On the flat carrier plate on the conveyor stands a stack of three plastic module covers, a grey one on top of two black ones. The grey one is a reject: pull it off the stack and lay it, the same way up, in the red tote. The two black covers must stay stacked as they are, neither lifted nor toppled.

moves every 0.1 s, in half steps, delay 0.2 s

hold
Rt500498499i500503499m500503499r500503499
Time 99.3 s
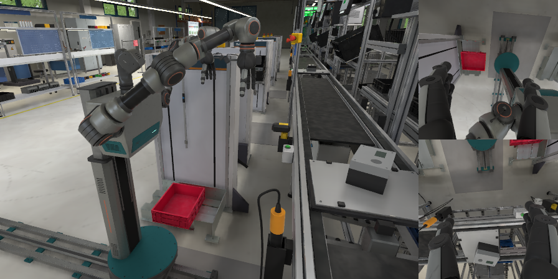C523 R542550511500600500529500596126t500425645i523574647m500574647r477574647e466526492 L500555606500600500471500404126t500576645i523426647m500426647r477426647e452520671

Rt500490494i500510495m500510495r500510495
Rt500480487i500520489m500520489r500520489
Rt500476482i500524484m500524484r500524484
Rt500480484i500520486m500520486r500520486
hold
Ri500506495m500506495r500506495
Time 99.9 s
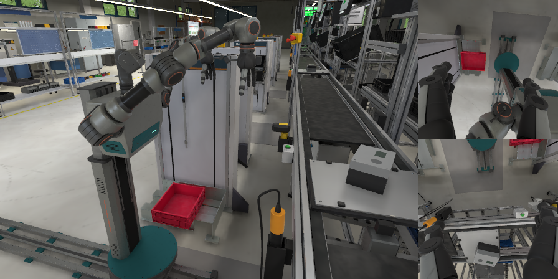C523 R542550511500600500529500596126t500407634i523594635m500594635r477594635e466526492 L500555606500600500471500404126t500576645i523426647m500426647r477426647e452520671

hold
Rt500498498
hold
Re504504488
Re508506480
hold
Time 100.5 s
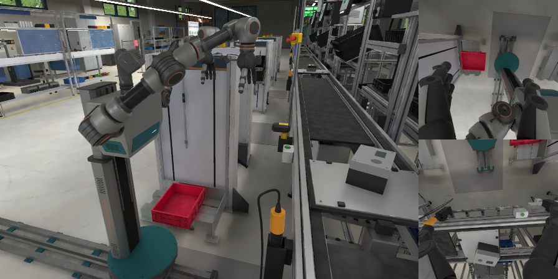C523 R542550511500600500529500596126t500398625i523602629m500602629r477602629e466526492 L500555606500600500471500404126t500576645i523426647m500426647r477426647e452520671

Re505504490
hold
hold
hold
B502500502
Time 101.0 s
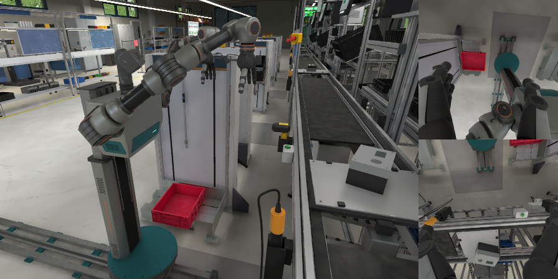C523 R542550511500600500529500596126t500398625i523602629m500602629r477602629e468527488 L500555606500600500471500404126t500576645i523426647m500426647r477426647e452520671

B509500511
B521500524
B534500537
B545499549
B554496558
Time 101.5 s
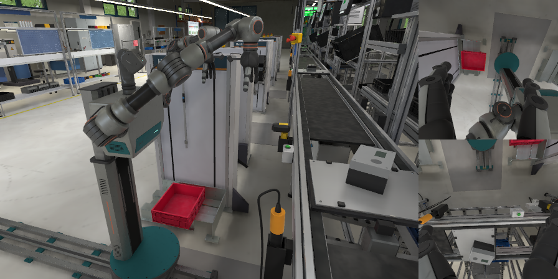C523 R548549517501600500524500597126t500398625i523602629m500602629r477602629e474527489 L502554610501600500476500403126t500576645i523426647m500426647r477426647e452520671

B559493565
B561491568
B560488567
B556485563
B549484557
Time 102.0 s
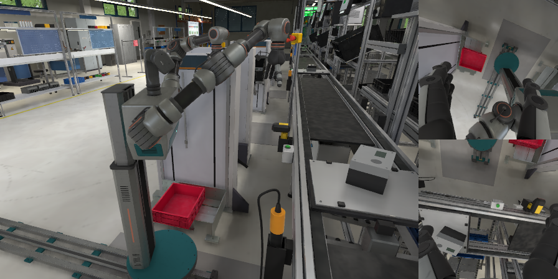C523 R582550543500600500501500600126t500398625i523602629m500602629r477602629e513527499 L515555623500600500499500400126t500576645i523426647m500426647r477426647e451520672

B540485549
B530488538
B519491524
B506496510
hold
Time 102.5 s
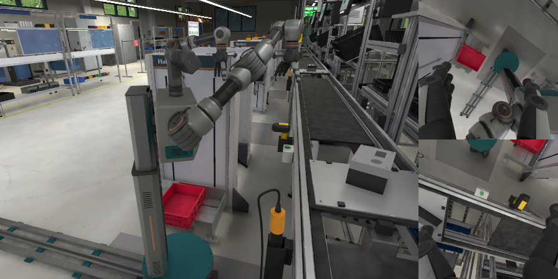C523 R602550565500600500482500598126t500398625i523602629m500602629r477602629e545527510 L521555630500600500518500402126t500576645i523426647m500426647r477426647e449520666

hold
hold
hold
hold
hold
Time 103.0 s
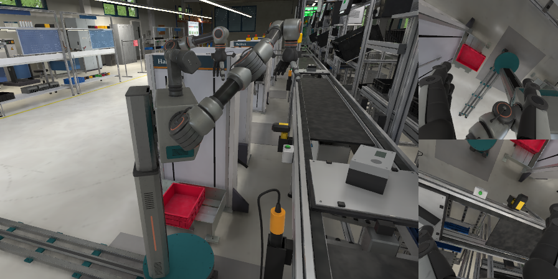C523 R601549566500600500481500598126t500398625i523602629m500602629r477602629e546527511 L520555631500600500519500402126t500576645i523426647m500426647r477426647e448520665

hold
hold
hold
R510506482500496500500t500502502i500497502m500497502r500497502
R520514461499492498500t500508507i500491505m500491505r500491505
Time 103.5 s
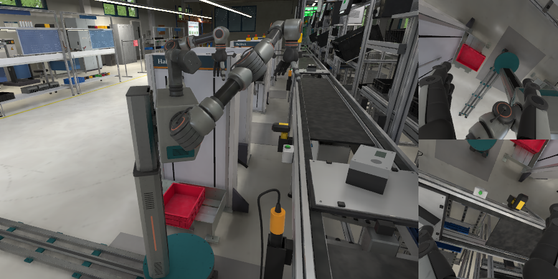C523 R602549566500600500481500598126t500398625i523602629m500602629r477602629e547527511 L520555631500600500519500402126t500576645i523426647m500426647r477426647e448520665

R529520439501490497500t500512511i500487509m500487509r500487509
R537526424501488497500t500512510i500487508m500487508r500487508e531492402
R542530413501484496500t500512509i500489507m500489507r500489507e529496401
R542530409501482496500t500509506i500495503m500495503r500495503e527502402
R544532408501482496500t500502501e525508407
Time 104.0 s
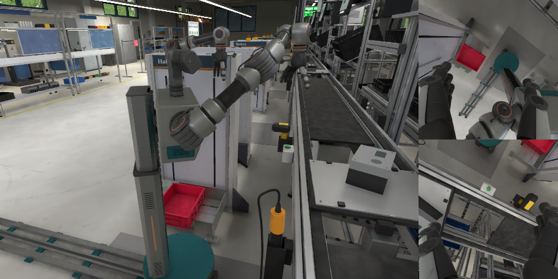C523 R609555551502600500472501596126t500408634i523589637m500589637r477589637e554525493 L521555631500600500519500402126t500576645i523426647m500426647r477426647e448520665

R545532406499482496500t500502502i500499501m500499501r500499501e520514412
R545532406499484496500t500513507i500493504m500493504r500493504e516520418
R546532408501484496500t500500501i500499501m500499501r500499501e513522421
R546532408501482496500t500506503i500497502m500497502r500497502e510524425
R544532406501482496500t500496498i500502499m500502499r500502499e507526430
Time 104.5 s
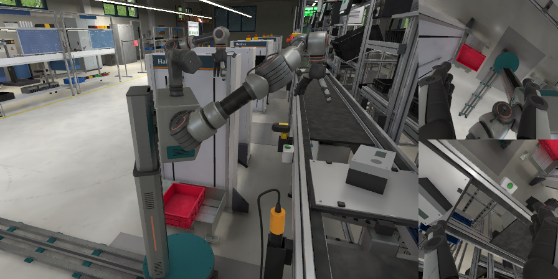C523 R622564525507600501457502590126t500417640i523583641m500583641r477583641e560528468 L520555631500600500519500402126t500576645i523426647m500426647r477426647e448520665

R544534406501484496500e505528435
R546532408501484496500t500497498e505530441
R546532408501482496500e504530446
R544534408501482496500e501530449
R544536408501484496500e501532453
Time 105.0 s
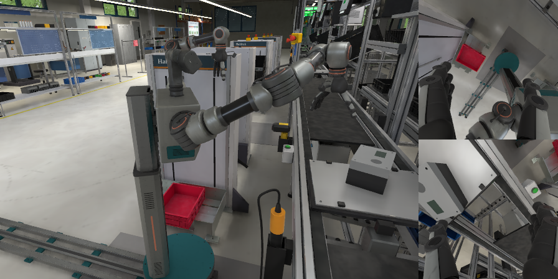C523 R635573500510599504442503581126t500415639i523584641m500584641r477584641e562535449 L520555631500600500519500402126t500576645i523426647m500426647r477426647e448520665

R544538408502484493500e501530455
R545540410502482493500
R544544413501482496500
R537542424501486496500
R529536439501488496500
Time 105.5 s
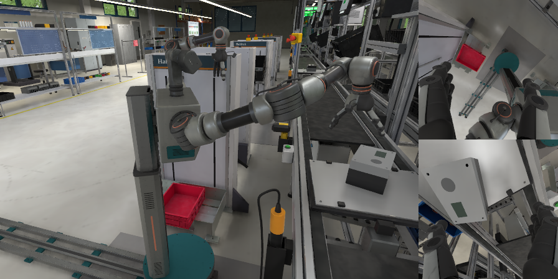C523 R647583474514599508429504570126t500415639i523584641m500584641r477584641e563544436 L520555631500600500519500402126t500576645i523426647m500426647r477426647e448520665

R523526456501492497500
R513520470499494498500
R505510485
R501502497500500500500e498494501
R501500502
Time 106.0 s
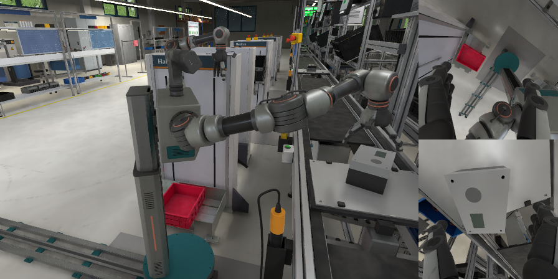C523 R654592461515598510423506563126t500415639i523584641m500584641r477584641e564552432 L521555631500600500519500402126t500576645i523426647m500426647r477426647e448520665

hold
R503502501
R513510500
R523522500
R523538500
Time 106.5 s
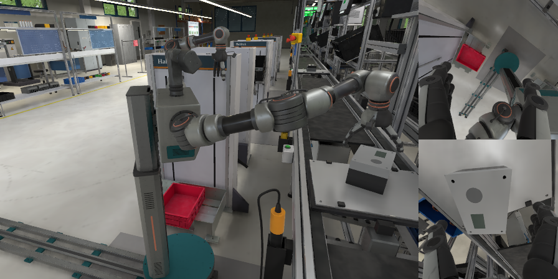C523 R655592461515598510423505564126t500415639i523584641m500584641r477584641e564551432 L520555631500600500519500402126t500576645i523426647m500426647r477426647e448520665

R516552503
R508550499
R501538497
R498526501
R500516500
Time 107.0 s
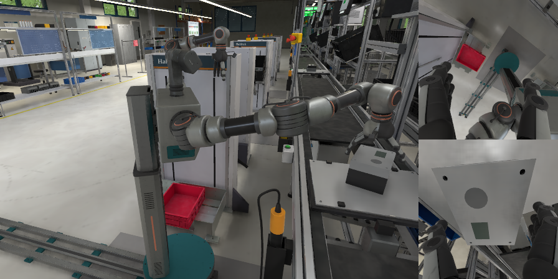C523 R659603461515598510423505564126t500415639i523584641m500584641r477584641e568557435 L521555631500600500519500402126t500576645i523426647m500426647r477426647e448520665

R500508500
hold
hold
hold
R500500500t500503502i500495503m500495503r500495503
hold
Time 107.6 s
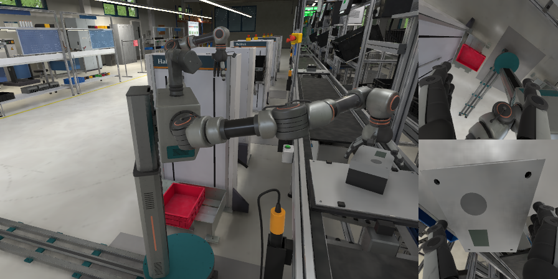C523 R659606461515598510423505564126t500415639i523584641m500584641r477584641e568559434 L520555631500600500519500402126t500576645i523426647m500426647r477426647e448520665

Rt500504503
Rt500504503i500496503m500496503r500496503
Rt500504502i500496502m500496502r500496502
Rt500505503i500496503m500496503r500496503
Rt500505502i500494502m500494502r500494502
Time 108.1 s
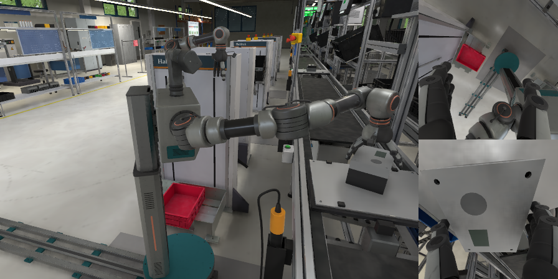C523 R659606461515598510423505564126t500418641i523579644m500579644r477579644e568559434 L520555631500600500519500402126t500576645i523426647m500426647r477426647e448520665

Rt500503502
Rt500503502i500494501m500494501r500494501
Rt500503501i500495500m500495500r500495500
Rt500505501i500495500m500495500r500495500
Ri500496500m500496500r500496500
Rt500504500i500495500m500495500r500495500
Rt500499500i500498500m500495500r500495500
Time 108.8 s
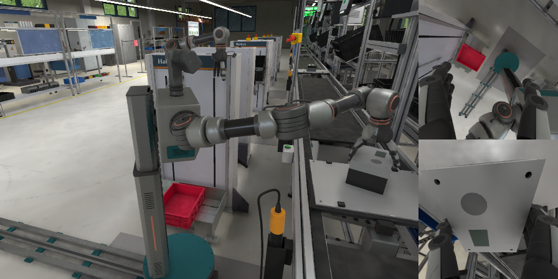C523 R659606461515598510423505564125t500425645i523568647m500568647r477568647e568559434 L520555631500600500519500402126t500576645i523426647m500426647r477426647e448520665

Rt500506502i500497501m500498501r500498501
Rt500522505i500491502m500492502r500492502
Rt500538506i500484503m500485503r500485503
Rt500541505i500480503m500480503r500480503
R500498500t500539504i500477503m500477503r500477503
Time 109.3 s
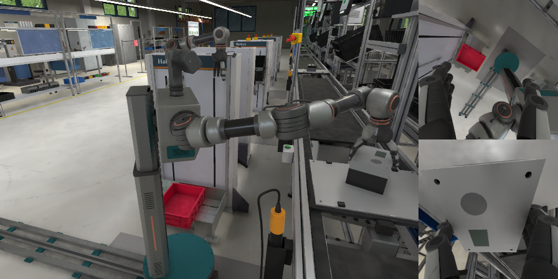C523 R659606461515598510423505564119t500429645i523566647m500566647r477566647e568559434 L520555631500600500519500402126t500576645i523426647m500426647r477426647e448520665

R500492500t500538503i500476503m500476503
R500482500
R500468500e498482511
R494452502e495472510
R487436507499498498500e494466506
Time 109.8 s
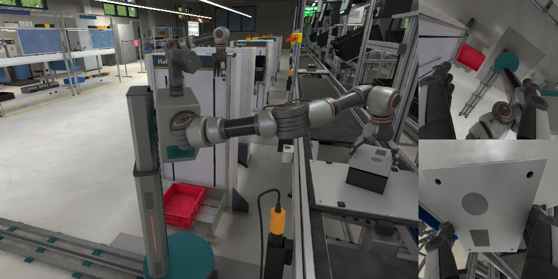C523 R659604461515598510423505564116t500432646i523566647m500566647r477566647e568558434 L521555631500600500519500402126t500576645i523426647m500426647r477426647e448520665

R468436511500496500500
R441446520500496500500
R422462525500496500500
R408482528500496500500
R405496531501496502500e454490436
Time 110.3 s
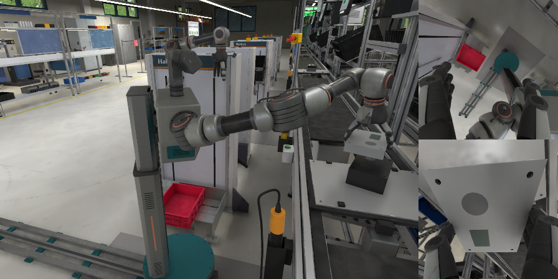C523 R650589464515598510422506562116t500432646i523566647m500566647r477566647e563550431 L521555631500600500519500402126t500576645i523426647m500426647r477426647e448520665

R406500533501496502500e457492445
R406500533501494502500e462496452
R404500534e464500458
R407500530501496504500e469500466
R416500527501496504500e474500473
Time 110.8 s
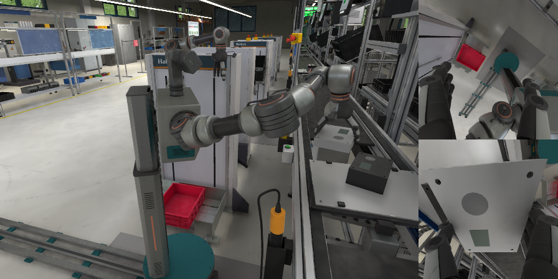C523 R624588473516598510419507558116t500432646i523566647m500566647r477566647e551548414 L521555631500600500519500402126t500576645i523426647m500426647r477426647e448520665

R432500524501496502500e478498478
R449502518
R468500511
R487500505
hold
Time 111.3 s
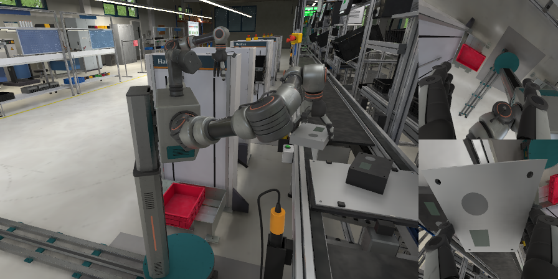C523 R605588479515598511418506556116t500432646i523566647m500566647r477566647e545547407 L520555631500600500519500402126t500576645i523426647m500426647r477426647e448520665

hold
hold
B500501503
B499501509
B497501516
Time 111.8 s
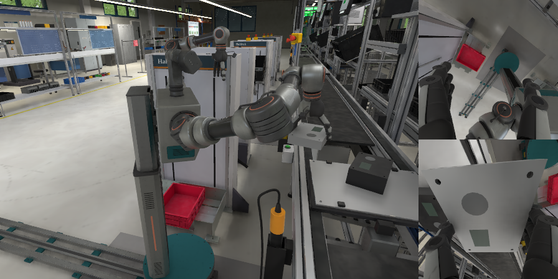C523 R604588479514598511417506556116t500432646i523566647m500566647r477566647e544547406 L520555631500600500519500402126t500576645i523426647m500426647r477426647e448520665

R498498501 B496502522
B495503528
B495503534
B494504540
B493505546
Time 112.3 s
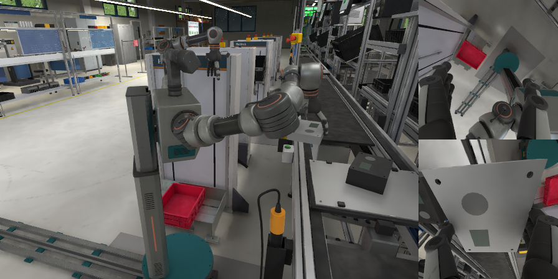C523 R605588492513598512413506549116t500432646i523566647m500566647r477566647e551547413 L510555636500600500527500404126t500576645i523426647m500426647r477426647e437520665

B491506551
B490507556
Rt500536503i500475503r500476503 B490508560
B490510565
B489511569
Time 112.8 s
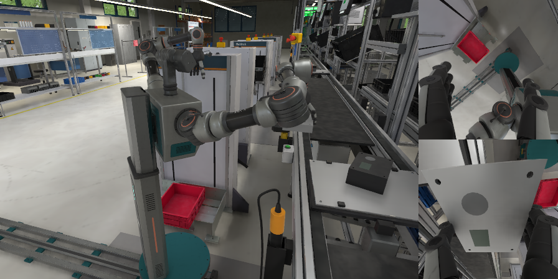C523 R604588524511598514405506532116t500432646i523566647m500566647r477566647e565547435 L483555647500600500545500411126t500576645i523426647m500426647r477426647e408520662

B488512572
B489514575
B489516578
B489517580
B490518581
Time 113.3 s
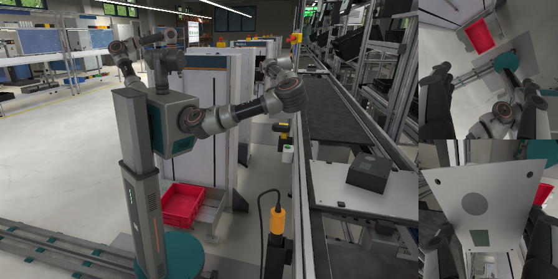C523 R592588570506598517400506505116t500432645i523566647m500566647r477566647e578547472 L441555655500600500568500426126t500576645i523426647m500426647r477426647e366520649

B491519582
B492519583
B493520583
B495520583
B497520582
